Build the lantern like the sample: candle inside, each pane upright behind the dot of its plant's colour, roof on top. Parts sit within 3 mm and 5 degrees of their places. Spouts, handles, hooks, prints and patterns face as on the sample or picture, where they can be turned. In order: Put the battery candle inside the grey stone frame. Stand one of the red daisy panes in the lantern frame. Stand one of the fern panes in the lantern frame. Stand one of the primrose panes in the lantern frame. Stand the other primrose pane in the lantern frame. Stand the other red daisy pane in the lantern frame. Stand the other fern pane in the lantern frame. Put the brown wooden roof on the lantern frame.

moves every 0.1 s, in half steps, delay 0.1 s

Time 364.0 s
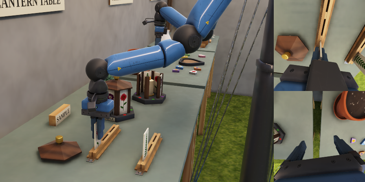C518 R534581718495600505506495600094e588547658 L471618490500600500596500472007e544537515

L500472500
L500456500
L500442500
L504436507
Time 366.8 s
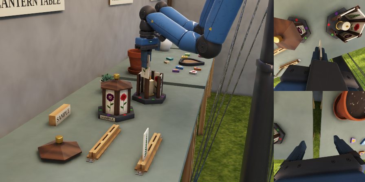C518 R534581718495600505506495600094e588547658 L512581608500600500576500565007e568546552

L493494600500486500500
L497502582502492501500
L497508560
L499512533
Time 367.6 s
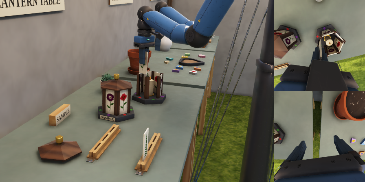C518 R534581718495600505506495600094e588547658 L511584625500600500572500569007e562540565

L500500500
hold
hold
hold
L501504498
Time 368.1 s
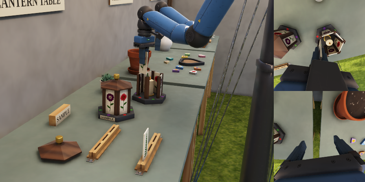C518 R534581718495600505506495600094e588547658 L511584625500600500572500569007e562540565

L501512498
L500520500
L500528500
L500542500
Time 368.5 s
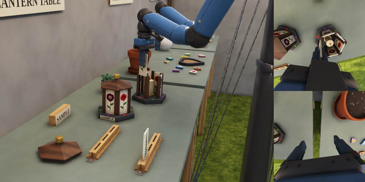C518 R534581718495600505506495600094e588547658 L511588625500600500572500569007e562540564

L500554500
L500560500
L500564500
L502564501
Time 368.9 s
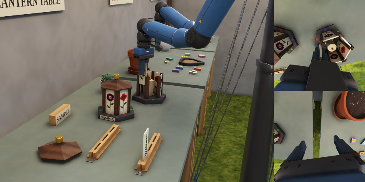C518 R534581718495600505506495600094e588547658 L511603625500600500572500569007e563541564

L502560501502500501500
L500548500
L501534498
L500520500
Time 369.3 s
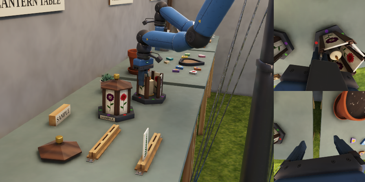C518 R534581718495600505506495600094e588547658 L511613625500600500572500569007e562540564

L500512500
L500506500
hold
hold
L500500500500500500513
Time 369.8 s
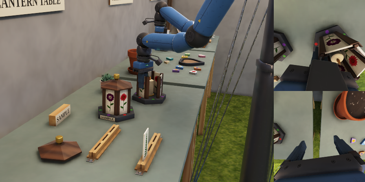C518 R534581718495600505506495600094e588547658 L511614625500600501572500569007e562540565

hold
hold
hold
hold
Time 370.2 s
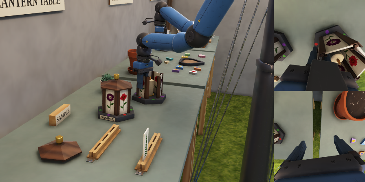C518 R534581718495600505506495600094e588547658 L511614625500600500572500569020e562540565

hold
hold
hold
hold
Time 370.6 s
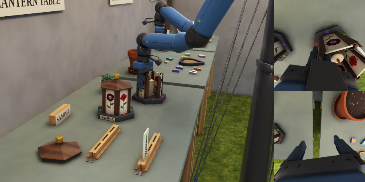C518 R534581718495600505506495600094e588547658 L511614625500600501572500569020e562540565

L500486500
L500470500
L500446500
L501428498
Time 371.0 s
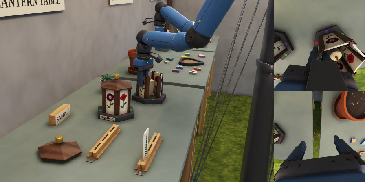C518 R534581718495600505506495600094e588547658 L511608625500600501572500569020e563541564

L500418492
L501422482498500499508
L500440456498502499500
L498462429500506500500
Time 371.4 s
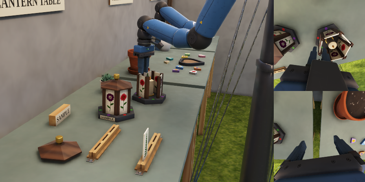C518 R534581718495600505506495600094e588547658 L511592620500600500573500568020e564542561

L498484408500514500500
L500498396500520500500
L499504391498522499500
L499506391498524499500
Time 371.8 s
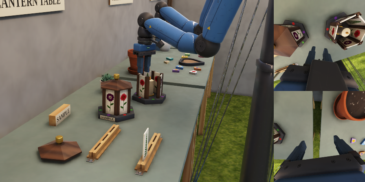C518 R534581718495600505506495600094e588547658 L511590595500600501583500556028e571548547

L498506393498524499500
L498506393498524499500
L498506393498524499500
L498506393500524500500
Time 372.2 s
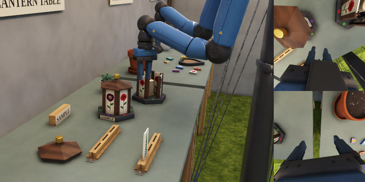C518 R534581718495600505506495600094e588547658 L511591575500600501591500542028e579550537

L498506393500526500500
L498506393498526501500
L496506393498524501500
L496506393498524499500
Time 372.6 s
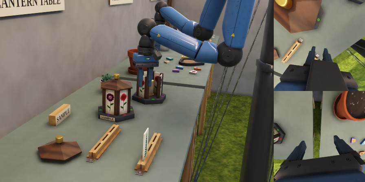C518 R534581718495600505506495600094e588547658 L511592548500600501597500522028e587551532

L496506393498524499500
L496506393498524501500
L496506393498524501500
L498506393498524499500
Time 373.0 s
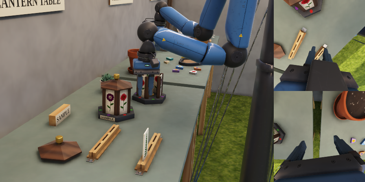C518 R534581718495600505506495600094e588547658 L511594525500600501600500504028e589551531

L497506391498526499500
L497506391500526500500
L496506393499524502500
L494506392498524501500
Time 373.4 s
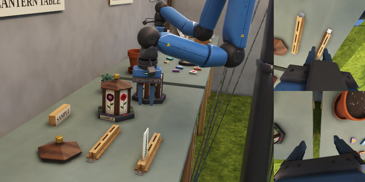C518 R534581718495600505506495600094e588547658 L511595502500600501599500485028e585551530

L495504390498522499500
L496504393498518499500
L496508401498512499500
L496512413498508499500
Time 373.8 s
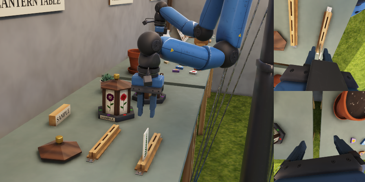C518 R534581718495600505506495600094e588547658 L511597479500600501596500473028e577550523

L497518441
L498528470
L499546489
L499562498
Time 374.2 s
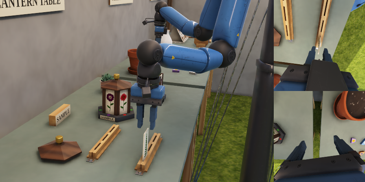C518 R534581718495600505506495600094e588547658 L511605473501600501596500472028e575549520

L500568500
L500564500
L501548498
L500530500
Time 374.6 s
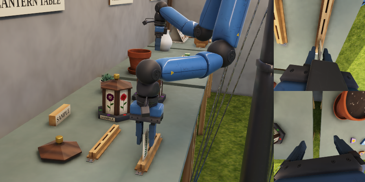C518 R534581718495600505506495600094e588547658 L511617473501600501596499472028e574549520

L500512500
L500502500
hold
hold
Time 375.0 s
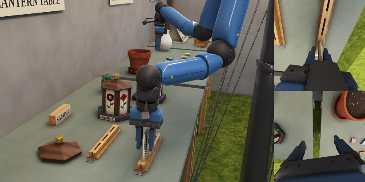C518 R534581718495600505506495600094e588547658 L511618473500600500596500472028e574549520

L500500500500500500472
hold
hold
hold
hold
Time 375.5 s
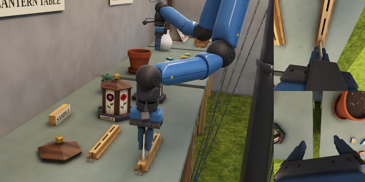C518 R534581718495600505506495600094e588547658 L511618473500600500596500472008e574549520

hold
L500496500
L500486500
L500472500
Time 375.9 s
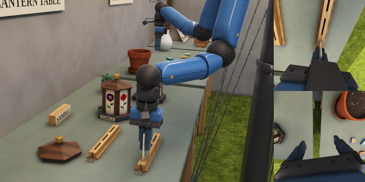C518 R534581718495600505506495600094e588547658 L511616473500600500596500472007e574549520

L500452500
L501438502
L502434513
L504438530500498500500
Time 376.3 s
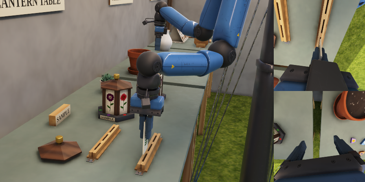C518 R534581718495600505506495600094e588547658 L511605474500600500596500472007e576549521

L508450559500490500500
L509466582499480502500
L511478591499470502500
L510486586501464502500
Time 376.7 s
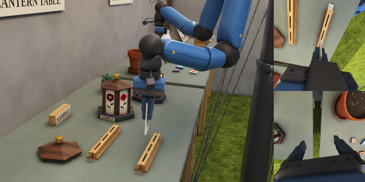C518 R534581718495600505506495600094e588547658 L512596493499600499599501490007e583551528

L509490582501462502500
L508490579501462504500
L506490579503464505500
L508490579503464505500
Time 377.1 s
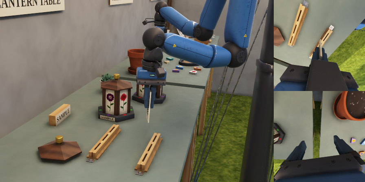C518 R534581718495600505506495600094e588547658 L514594510496600499598504518007e591551532

L508488579503462503500
L508488579505462504500
L508490579505462504500
L508490579506462502500
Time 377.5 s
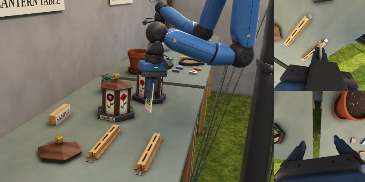C518 R534581718495600505506495600094e588547658 L515591526494600499590506542007e597551532

L508488579506462502500
L508490579506462500500
L508490579506462500500
L507488581506462500500
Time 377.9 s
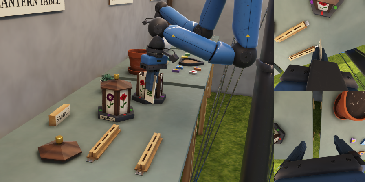C518 R534581718495600505506495600094e588547658 L517589543493600501574505567007e597551530

L509488582505464497500
L507490581505464497500
L507490581507462498500
L508490579507462498500
